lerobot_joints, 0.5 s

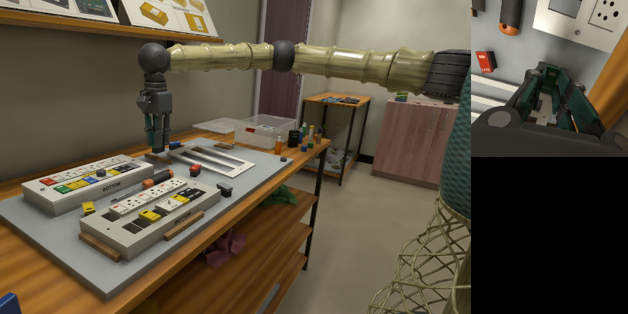R joints 96 55 81 80 94 87 -18, 847 -464 886, -1 -1 -100, 68 -74 0, 19. Torso joints 568. Base. Camera 841 389 1138, -26 -91 -34, -97 25 5
{"j1.pos": 96.2, "j2.pos": 55.0, "j3.pos": 80.6, "j4.pos": 79.8, "j5.pos": 94.1, "j6.pos": 86.9, "j7.pos": -18.2, "grip.pos": 17, "t1.pos": 567.9, "forward.pos": 0.0, "left.pos": 0.0, "turn_left.pos": 0.0}

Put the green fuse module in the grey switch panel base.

{"j1.pos": 96.2, "j2.pos": 48.9, "j3.pos": 80.2, "j4.pos": 81.8, "j5.pos": 94.7, "j6.pos": 86.0, "j7.pos": 11.5, "grip.pos": 9, "t1.pos": 569.8, "forward.pos": 0.0, "left.pos": 0.0, "turn_left.pos": 0.0}
